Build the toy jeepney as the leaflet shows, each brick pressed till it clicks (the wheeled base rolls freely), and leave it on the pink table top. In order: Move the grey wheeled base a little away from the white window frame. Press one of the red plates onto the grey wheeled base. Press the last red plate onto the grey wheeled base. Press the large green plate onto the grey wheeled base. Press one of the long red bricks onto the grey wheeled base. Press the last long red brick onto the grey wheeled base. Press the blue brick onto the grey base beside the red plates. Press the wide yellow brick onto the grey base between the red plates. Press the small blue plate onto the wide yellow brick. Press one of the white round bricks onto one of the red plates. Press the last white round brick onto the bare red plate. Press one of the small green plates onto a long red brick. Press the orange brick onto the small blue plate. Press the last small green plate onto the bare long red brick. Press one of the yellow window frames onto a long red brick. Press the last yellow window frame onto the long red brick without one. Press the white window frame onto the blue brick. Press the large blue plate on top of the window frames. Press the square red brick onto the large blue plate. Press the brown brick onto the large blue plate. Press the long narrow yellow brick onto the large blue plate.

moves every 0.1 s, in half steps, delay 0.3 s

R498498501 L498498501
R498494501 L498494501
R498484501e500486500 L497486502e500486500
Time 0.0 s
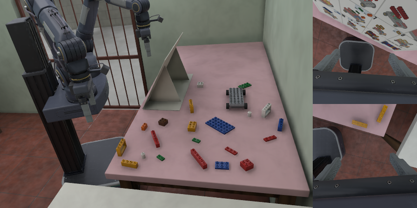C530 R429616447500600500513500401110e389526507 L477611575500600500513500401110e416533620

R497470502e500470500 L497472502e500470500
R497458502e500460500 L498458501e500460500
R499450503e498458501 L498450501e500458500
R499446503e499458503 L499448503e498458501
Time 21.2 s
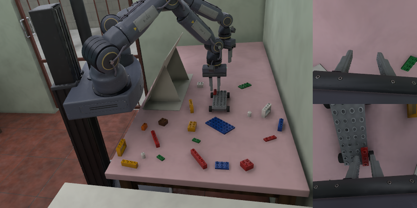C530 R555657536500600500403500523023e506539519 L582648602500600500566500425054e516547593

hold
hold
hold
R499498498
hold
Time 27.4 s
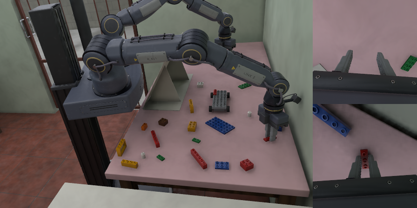C530 R591668448500600500528500404015e523569451 L582648602500600500566500425054e516547593

R497484502
R495466507500498500500
R491450528500492500500
R482444554500482500500
R476450584500470500500
R469464607500462500500
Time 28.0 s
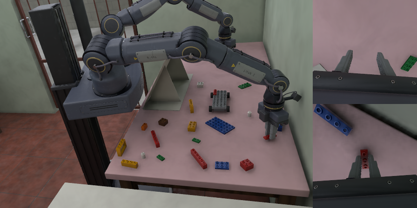C530 R590664449500600500529500404015e523562452 L582648602500600500566500425054e516547593

R465480618500458500500
R466488620501458502500
R465494618501460502500
R465496621500458500500
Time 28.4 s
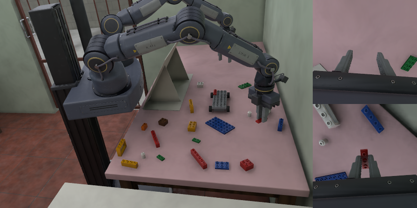C530 R585655469501600500551500414015e522549459 L582648602500600500566500425054e516547593

R465496618500458500500
R465496618500458500500
R465498621500458500500
R466502615500460500500e502514556
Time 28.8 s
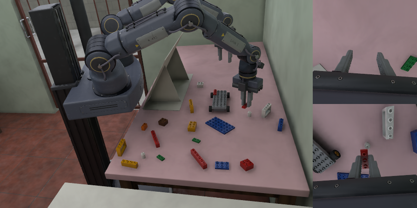C530 R578654495500600500576500435015e522545471 L582648602500600500566500425054e516547593

R469504607502462499500
R473508595502466499500
R481512564500478500500
R488514536500488500500
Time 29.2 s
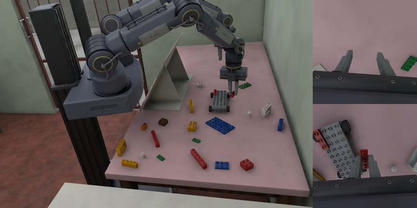C530 R570654521500600500592500462015e522546485 L582648602500600500566500425054e516547593

R494510515
R497502502502498499500
hold
R499498498500500500500
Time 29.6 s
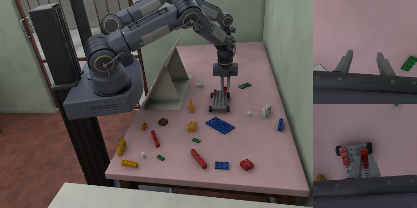C530 R567657534500600500597500476015e522550491 L582648602500600500566500425054e516547593

hold
hold
hold
hold
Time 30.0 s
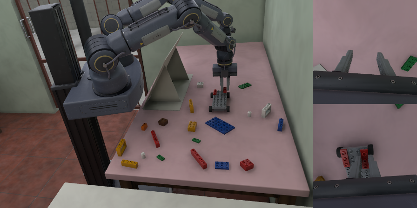C530 R567657534500600500597500477015e522550491 L582648602500600500566500425054e516547593

R498498497
R497498495
hold
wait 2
R500500500
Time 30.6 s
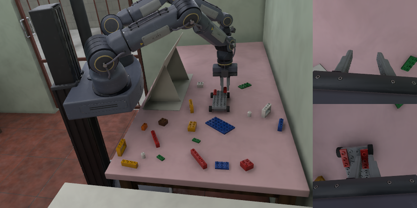C530 R567657533500600500597500477015e522550491 L582648602500600500566500425054e516547593

R500502500
R497506499
R497508499500498500500
R497508499
R499506498500500500500
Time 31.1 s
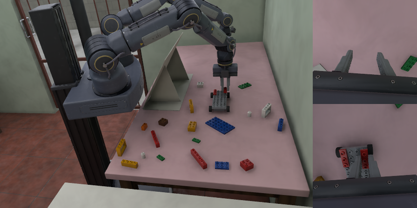C530 R567658534500600500597500477015e522550491 L582648602500600500566500425054e516547593

R496504497
hold
R496502500
R497504499
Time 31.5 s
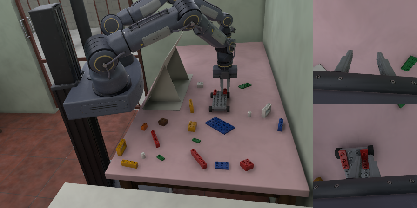C530 R567659534500600500597500477015e522551491 L582648602500600500566500425054e516547593

R497508499
R497512499
hold
hold
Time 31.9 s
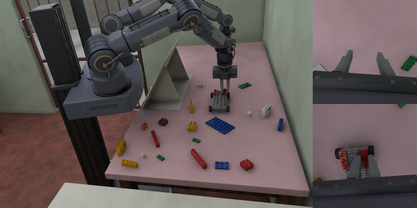C530 R567660534500600500597500477015e523552491 L582648602500600500566500425054e516547593

hold
R496504497
R497500499500500500510
R497498499500500500508
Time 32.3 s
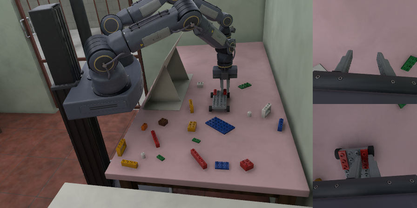C530 R567660534500600500597500477015e523552492 L582648602500600500566500425054e516547593

hold
hold
hold
hold
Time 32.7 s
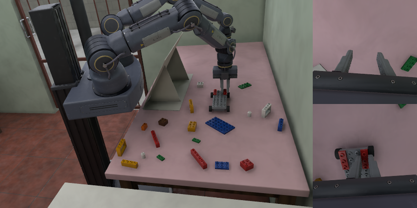C530 R567660534500600500597500477015e523552491 L582648602500600500566500425054e516547593

R499496498
R499488498
R499482498
R499484498
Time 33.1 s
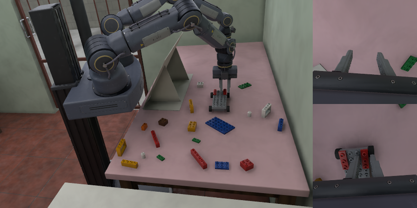C530 R567660534500600500597500477023e523552491 L582648602500600500566500425054e516547593

R497488499
R496494497
hold
hold
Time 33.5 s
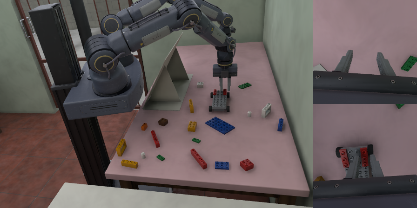C530 R567657534500600500597500477023e522550491 L582648602500600500566500425054e516547593

R499498498500500500477
hold
hold
hold
hold
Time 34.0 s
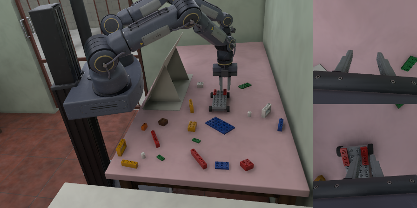C530 R567657534500600500597500477022e522549491 L582648602500600500566500425054e516547593

hold
R497500499
R497504499
R497508499
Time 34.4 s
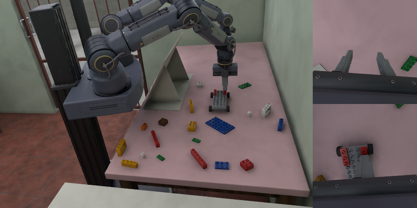C530 R567657534500600500597500477000e522550491 L582648602500600500566500425054e516547593

R499508498
R499508498
R499510498
R498514497
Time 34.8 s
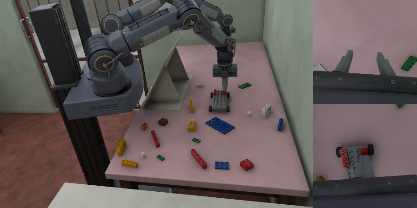C530 R567658534500600500597500477000e522550491 L582648602500600500566500425054e516547593

R498512497
hold
hold
hold
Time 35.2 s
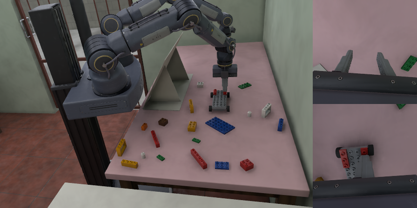C530 R567658534500600500597500477000e522551491 L582648602500600500566500425054e516547593

hold
R496492493
R493474488
R482466464
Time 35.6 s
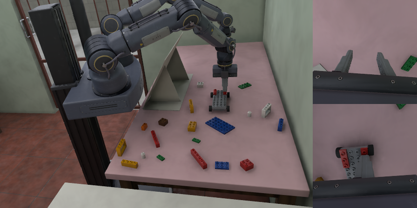C530 R567658534500600500597500477000e522551491 L582648602500600500566500425054e516547593

R469470433500500500538
R460478405
R454484393
R449488384
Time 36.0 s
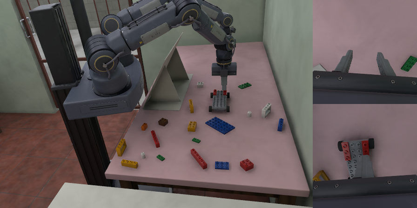C530 R562652523500600500597500477000e521543485 L582648602500600500566500425054e516547593

R449490384500500500500
R449494384
R450494386
R450494386
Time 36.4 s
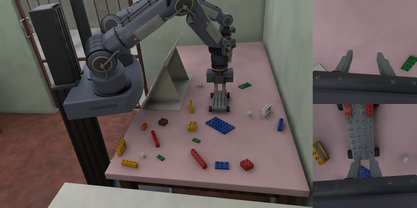C530 R553650501500600500597500477033e515531468 L582648602500600500566500425054e516547593

R450494386
R449494384
R449494384
R450496386
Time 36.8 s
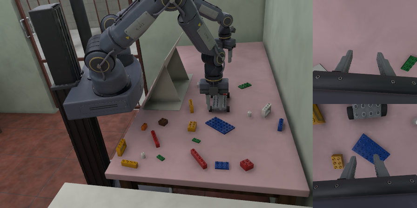C530 R542649476500600500597500477038e507524452 L582648602500600500566500425054e516547593

R451496388
R455494395
R458494404
R469496433
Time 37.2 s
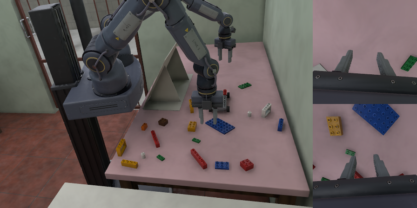C530 R530648447500600500597500477038e497521437 L582648602500600500566500425054e516547593

R482498460
R492498482
hold
hold
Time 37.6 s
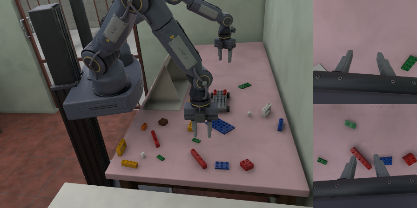C530 R525648434500600500597500477038e488520428 L582648602500600500566500425054e516547593

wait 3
R497498504 L497500504
hold
R499498503
hold
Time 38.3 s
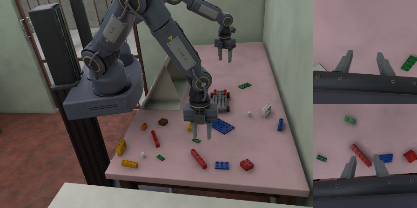C530 R525648434500600500597500477038e488520428 L582648602500600500566500425054e516547593

hold
R498500501 B500500499
B500500490
B500501474
B500503457
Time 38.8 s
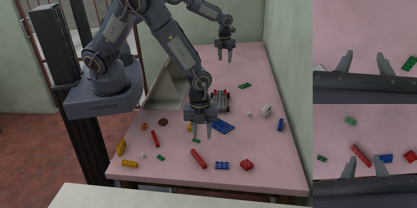C530 R525648434500600500597500477038e488520428 L582648602500600500566500425054e517547593

B500503445
B500503438
B500503442
L498498501 B500503450
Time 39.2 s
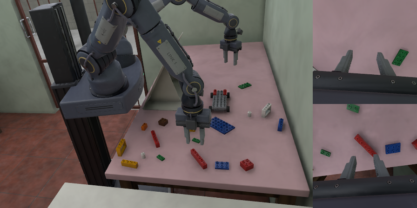C530 R513648424500600500594500465038e476520422 L591648584500600500556500417054e524547583

B500502462
B500501481
hold
hold
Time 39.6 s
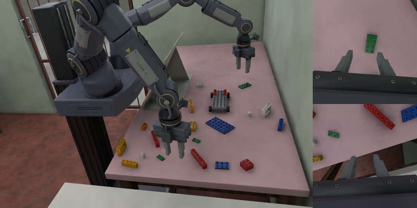C530 R497648413500600500588500452038e460520416 L598648559500600500543500410054e532547568

hold
hold
L498510501
L498524501
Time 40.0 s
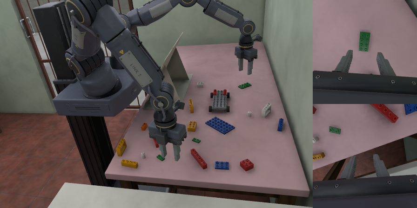C530 R496648412500600500587500451038e459520416 L598648558500600500542500409054e532547567

L500544500
L502556499
L499548498
L498530501
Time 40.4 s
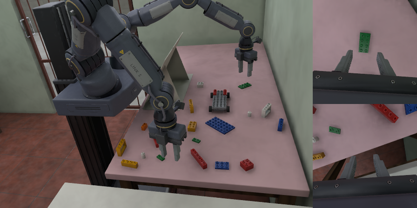C530 R496648412500600500587500451038e459520416 L598655558500600500542500409054e533551567

L498514501
hold
hold
hold
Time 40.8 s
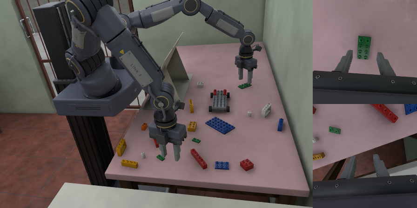C530 R496648412500600500587500451038e459520416 L598661558500600500542500409054e535557567

L497504504498502501500
L499510507
L499522507500502500500
L500526504
L499524503
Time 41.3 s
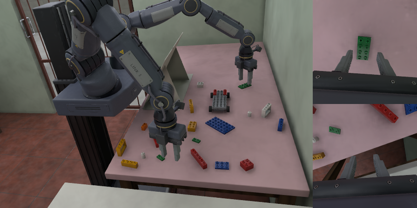C530 R496648412500600500587500451038e459520416 L598663558500600500542500409054e535559567

L497516504
L498506501
L498502501
hold
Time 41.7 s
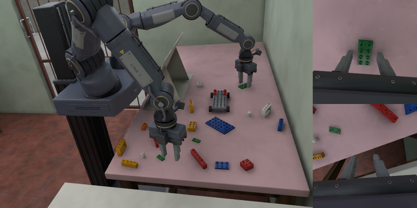C530 R496648412500600500587500451038e459520416 L599668559500600500541500409054e535563567

L498498501500500500460
L498498501500500500460
L498498501500500500460
hold
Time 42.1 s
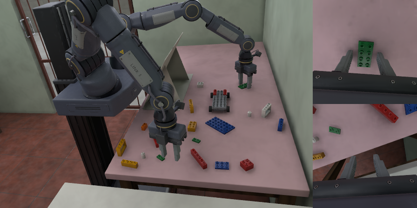C530 R496648412500600500587500451038e459520416 L599668559500600500541500409054e535563567

hold
L498498501499500498460
L498498501499500498469
hold
hold
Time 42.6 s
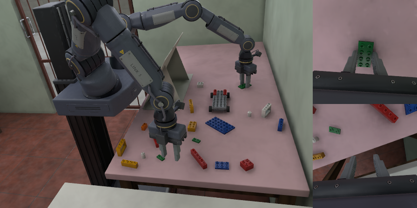C530 R496648412500600500587500451038e459520416 L599668559500600500541500409031e535563567

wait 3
L497484499
L494466497500498500500
L478450480500488500500
L460444461500476500500
L440452438501464502500
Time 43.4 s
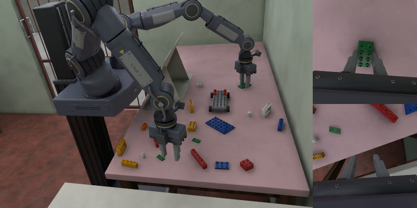C530 R496648412500600500587500451038e459520416 L598665558500600500542500409031e535559567

L424466421501454502500
L415478410500450500500
L415488410500450500500
L414496413498448501500
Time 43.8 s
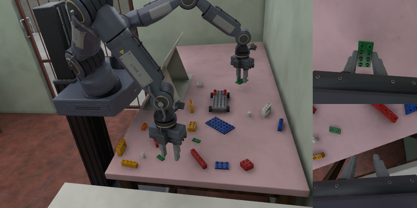C530 R496648412500600500587500451038e459520416 L588656548500600500560500420031e529543558

L417498414498450501500
L419502417500452500500
L430508429500458500500
L449514451498470501500
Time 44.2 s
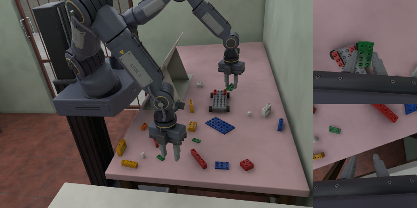C530 R496648412500600500587500451038e459520416 L570654528500600500586499449031e520534541

L471516473499484503500
L490510490500492500500
L496502497
hold
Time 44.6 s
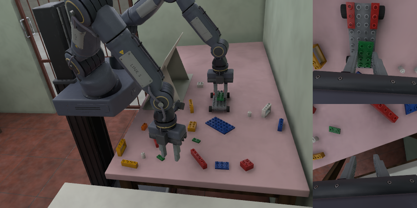C530 R496648412500600500587500451038e459520416 L557656514500600500597500474031e514534530

hold
L500500504
L500500504498500501500
L499504503
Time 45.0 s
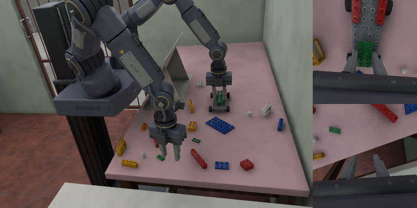C530 R496648412500600500587500451038e459520416 L556657513500600500597500476031e514534529

L499508503
L499508503
L499506503
L497504502
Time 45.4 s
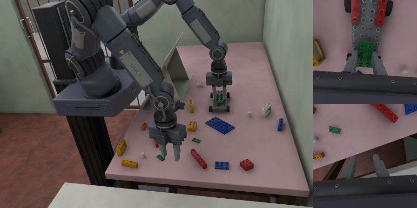C530 R496648412500600500587500451038e459520416 L556658513500600499597500476031e514535530

L495502503
hold
L498502501
L498506501
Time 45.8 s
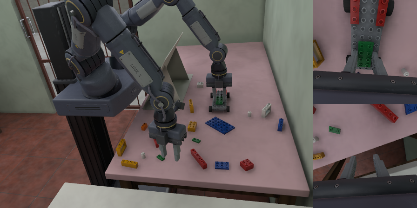C530 R496648412500600500587500451038e459520416 L556659513500600499597500476031e515536530

L499510503500498500500
L499516503
L500520504
L500520504
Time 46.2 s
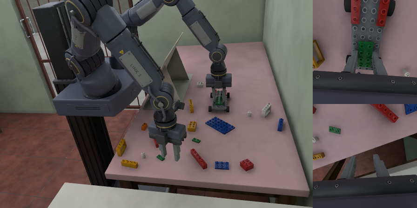C530 R496648412500600500587500451038e459520416 L556660513500600499597500476031e515536530

hold
hold
hold
L499508503
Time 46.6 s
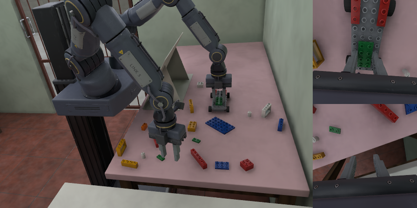C530 R495648412500600500587500451038e459520416 L556660513500600499597500476031e515537529

L497500504500500500510
L497498504500500500508
hold
hold
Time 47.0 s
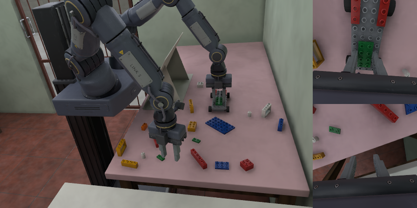C530 R496648412500600500587500451038e459520416 L556660513500600500597500476031e515536529

L498496501
L498488501
L499480503
L499482503
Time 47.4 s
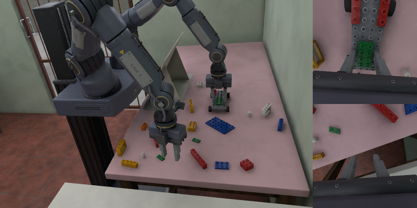C530 R496648412500600500587500451038e459520416 L556660513500600500597500476039e515536529

L498488501
hold
hold
L499500503500500500461
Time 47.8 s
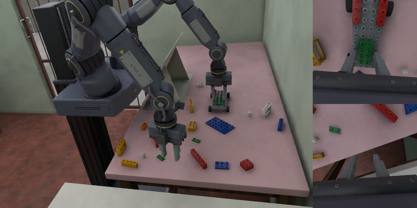C530 R496648412500600500587500451038e459520416 L556656513500600500597500476039e513533530

hold
hold
hold
hold
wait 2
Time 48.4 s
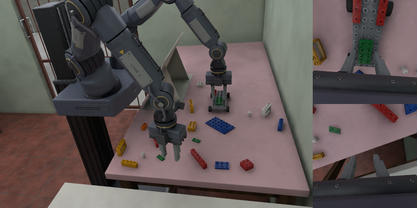C530 R496648412500600500587500451038e459520416 L556656513500600500597500476026e513533530

hold
hold
L498502501
L498506501
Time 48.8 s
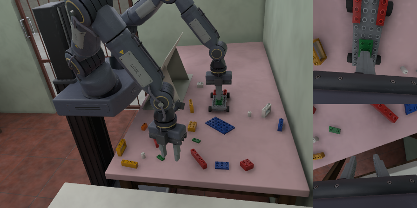C530 R496648412500600500587500451038e459520416 L556656513500600500597500476000e513533530

L499510503
L499510503
L498510501
L499514503
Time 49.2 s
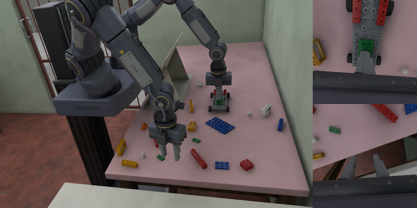C530 R496648412500600500587500451038e459520416 L556658513500600500597500476000e514535530

L499520503
L499522503
L499520503
hold
